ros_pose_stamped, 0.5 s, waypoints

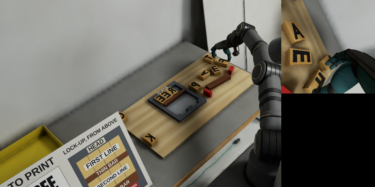R 562 -396 62, 4 -19 -98, 97 24 -1, 58, tips 13 4 105, 18 75 105, 3 75 105. Base. Camera -239 719 1082, 59 -45 -67, -67 -74 -9
pose: {position: {x: 0.5625, y: -0.3960, z: 0.0625}, orientation: {x: 0.612, y: 0.785, z: -0.062, w: 0.073}}
gripper: {position: 0.0585}
thumb: {thumb_x: 0.0127, thumb_y: 0.0038, thumb_z: 0.1045}
index: {index_x: 0.0179, index_y: 0.0746, index_z: 0.1051}
middle: {middle_x: 0.0029, middle_y: 0.0752, middle_z: 0.1055}
base: {forward: 0.0000, left: 0.0000, turn_left: 0.000}

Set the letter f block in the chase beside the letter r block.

pose: {position: {x: 0.5618, y: -0.4102, z: 0.0573}, orientation: {x: 0.610, y: 0.786, z: -0.063, w: 0.079}}
gripper: {position: 0.0574}
thumb: {thumb_x: 0.0128, thumb_y: 0.0032, thumb_z: 0.1045}
index: {index_x: 0.0178, index_y: 0.0744, index_z: 0.1051}
middle: {middle_x: 0.0029, middle_y: 0.0759, middle_z: 0.1055}
base: {forward: 0.0002, left: -0.0003, turn_left: 0.001}
